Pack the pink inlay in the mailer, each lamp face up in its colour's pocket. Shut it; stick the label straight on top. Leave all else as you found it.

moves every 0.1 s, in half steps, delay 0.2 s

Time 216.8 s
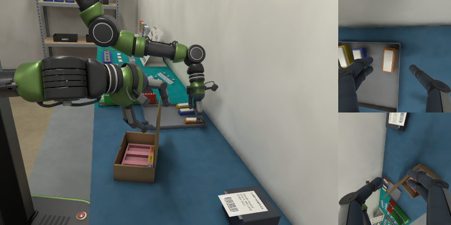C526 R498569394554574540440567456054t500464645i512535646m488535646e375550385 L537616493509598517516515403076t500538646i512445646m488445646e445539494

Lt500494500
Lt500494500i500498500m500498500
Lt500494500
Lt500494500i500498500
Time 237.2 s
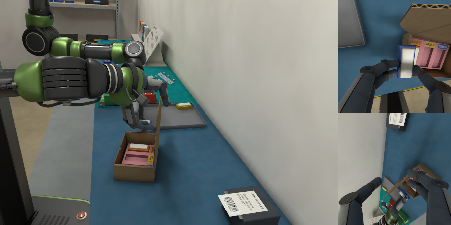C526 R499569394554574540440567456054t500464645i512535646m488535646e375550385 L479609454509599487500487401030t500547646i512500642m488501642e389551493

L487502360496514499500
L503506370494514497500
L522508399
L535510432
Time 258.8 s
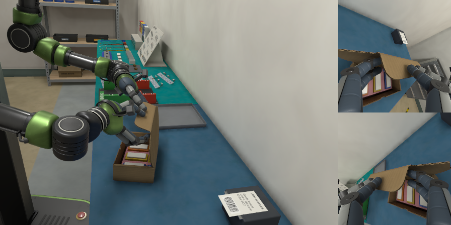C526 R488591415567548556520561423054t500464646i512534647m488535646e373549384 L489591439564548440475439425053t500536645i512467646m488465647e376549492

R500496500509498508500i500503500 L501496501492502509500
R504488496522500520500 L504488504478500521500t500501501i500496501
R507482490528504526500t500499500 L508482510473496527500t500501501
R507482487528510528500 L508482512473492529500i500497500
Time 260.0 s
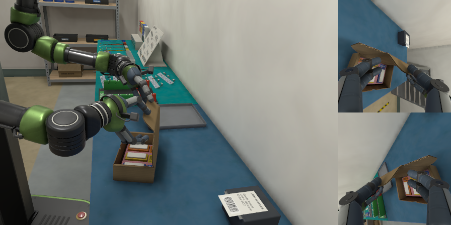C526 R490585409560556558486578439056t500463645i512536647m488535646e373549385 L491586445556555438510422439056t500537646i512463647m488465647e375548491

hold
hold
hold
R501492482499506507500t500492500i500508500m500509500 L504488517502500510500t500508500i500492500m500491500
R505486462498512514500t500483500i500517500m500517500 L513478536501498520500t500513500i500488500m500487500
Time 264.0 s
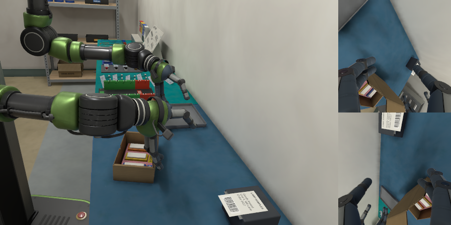C526 R512588395555576536437565458109t500441645i512577646m488558647e384551382 L512590459552576461560434455081t500550646i512452646m488452647e386551491

R449500526505490494500 L451502477500504500500
R455500535505482494500 L456502471500506500500
R459500541507476495500 L462502462499508501500
R470500548507472495500 L468502458497510500500m500505500
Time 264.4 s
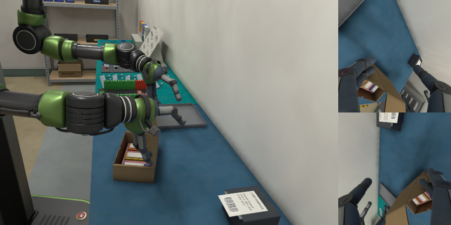C526 R504588398556574538440567457111t500441645i512577646m488562646e377550383 L505590457552576460560435453083t500550646i512452646m488448646e379549492

R475500548506472497500 L475500456497512500500m500506500
R485500537506478497500 L484500467m500506501
L491500478m500506501
Lm500506501
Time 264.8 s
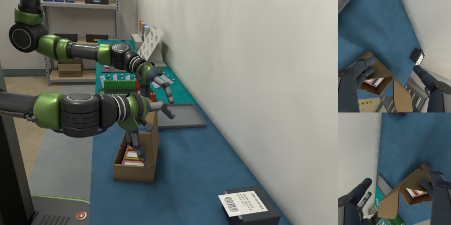C526 R499588405551572548448570451111t500441645i512577646m488562646e377550383 L500590450549576457557435450082t500550646i512452646m488449646e377549493

Lm500506501
hold
R499500501500500500500
hold
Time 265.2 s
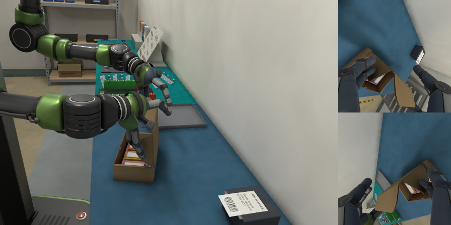C526 R498588407549571550450570449111t500441645i512577646m488561646e378550383 L499590449549576456556435450081t500550646i512452646m488451647e377549494

hold
hold
R500500506500488500500 L501498496500506500500
R499500510500474500500 L501498493501512501500
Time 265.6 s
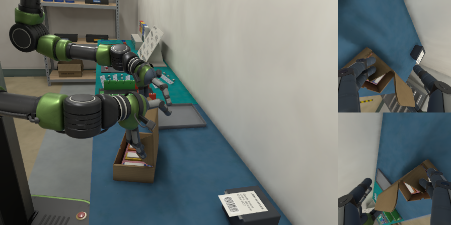C526 R498588407549571550450570449111t500441645i512577646m488561646e378550383 L499590448549576456557435450081t500550646i512452646m488452647e377549494

R498500514499464501500 L502500491503518503500m500504500
R496500516499460501500 L502500491503520503500
R496500516497458503500 L502500491503520503500
R496500516497456503500 L501500490503520503500
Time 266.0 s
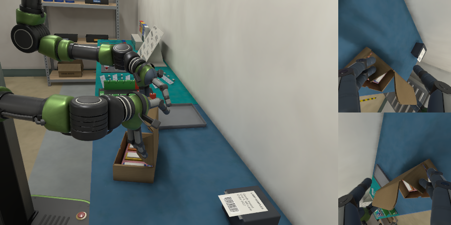C526 R498588409542572556457570442111t500441645i512577646m488561646e382551382 L499590448545577454554436445081t500550646i512452646m488452647e379549493

R496498516497456503500 L501500490503520503500
R495498517499456501500 L501500490503520503500
R494500516499456501500 L502500489504522504500
R494500516500456500500 L502502489506520505500
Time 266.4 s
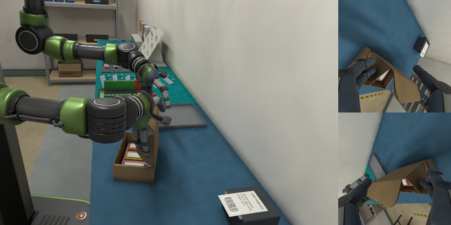C526 R497588411527573562471568433111t500441645i512577646m488561646e391551381 L499591446539578451548438438081t500550646i512452646m488452647e383550492

R493500513503456500500 L502504489512520508500
R492498512503456500500 L502504486513520509500
R491500510501458499500 L502506486517520511500m500502499
R491500510497458500500 L501506484517520511500
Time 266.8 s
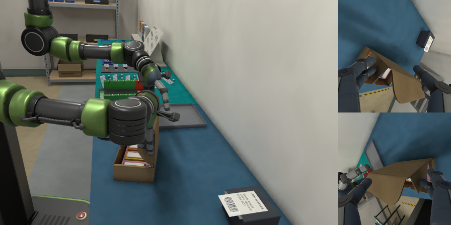C526 R496588414510574567489568427111t500441645i512577646m488562646e404551378 L500591444530582451542443430081t500550646i512452646m488453647e390551491

R491502513493460499500 L499506486519522509500m500502500
R489504515486460498500 L499506486519522509500
R488508516479464497500 L497506489519524509500m500502501
R487510518471468496500 L495508490517526508500
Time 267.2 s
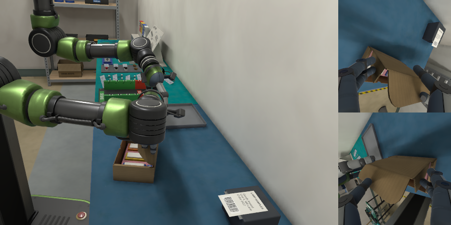C526 R494588415497575566504566425111t500441645i512577646m488562646e411550378 L500592442521587456537451421081t500550646i512452646m488452646e395551491

R484514518467474494500 L492508490519528506500m500503501
R484518518464478492500 L490508491517528505500
R481522518461484489500 L487510491516526504500m500504501
R478526518460488488500 L484512494513520504500
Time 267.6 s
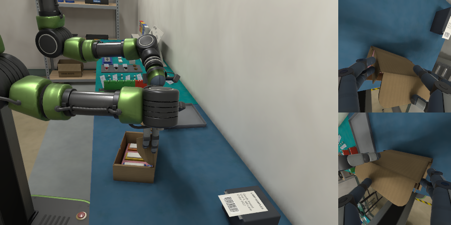C526 R492591417488585551519552417111t500441645i512577646m488562646e416549379 L498594441511593464526463411082t500550646i512452646m488450646e403551490

R472532518460492488500 L479514497509518502500m500505501
R468536517460492488500 L470516500504518501500m500506501
R462542514464492489500 L463520502496520499500
R461542510471490490500 L462522503489522498500
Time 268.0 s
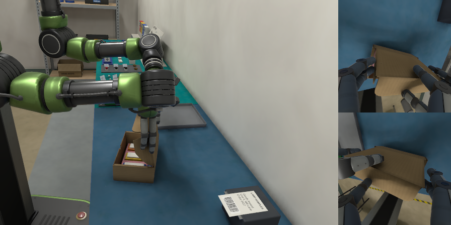C526 R488595418491595531527532409111t500441645i512576646m488562646e412549381 L495596440506595469517469407082t500550646i512452646m488450647e404551490

R469532507481492494500 L470518503489518498500m500506500
hold
Lm500506500
R499506501
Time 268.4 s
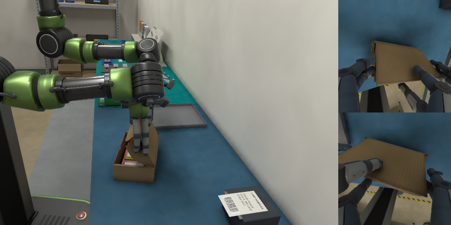C526 R483600419493598519532520407112t500441645i512576646m488563646e407550382 L490598440503593464507464407081t500550646i512451646m488451647e402551490

hold
L500498500
hold
R499506501501506499500m500498501 L499500501497498500500
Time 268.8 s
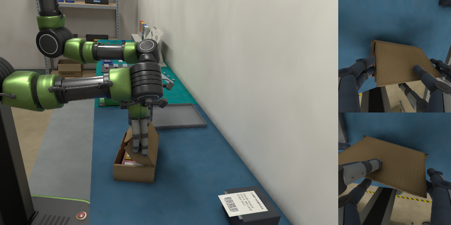C526 R483600419493598519532520407112t500440645i512576646m488563646e407550382 L490599440503593464507464407081t500550646i512451646m488451647e402551490

R491514498506516500500m500499500 L493504507497494500500
R485522492511526500500t500499500m500501500 L488508513497488500500
R481526488516534501500t500497500m500502500 L484510518497484500500
R478530485516536501500t500496500m500503500 L479512516497484500500
R478532483510530501500t500492500m500508500 L475512512500490500500
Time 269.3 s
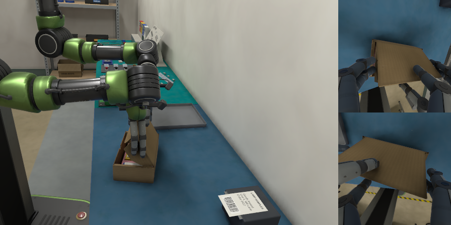C526 R482601419494597522527522406114t500440645i512576646m488565645e404551382 L489599441504593463509463408081t500550646i512451646m488452647e400551490

R477536484504524501500t500490501i500499500m500509500 L473514508504494501500m500502500
R475538486499518499500t500492502i500498501m500507501 L469516504507500501500m500501500
R474540490496516499500t500492500 L468520503510502501500m500498500
R473540494494514497500t500495499m500500501 L465524503511504502500t500498499m500496500
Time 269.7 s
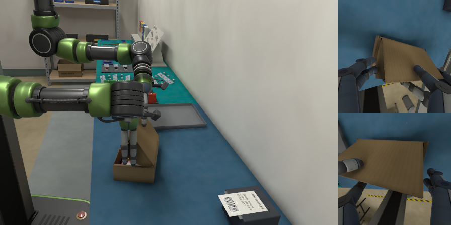C526 R478606416497595530511530405126t500427645i512576646m488573645e395551380 L486601444506593464515463408081t500551646i512451646m488456647e394551491

R474540498494514500500i500499500 L468524503511504502500
R477542501t500498500 L469528501511504502500t500497500
R480542501t500499500 L469530501510504501500t500496500
R483538501499504499500t500500501 L472534501507502501500
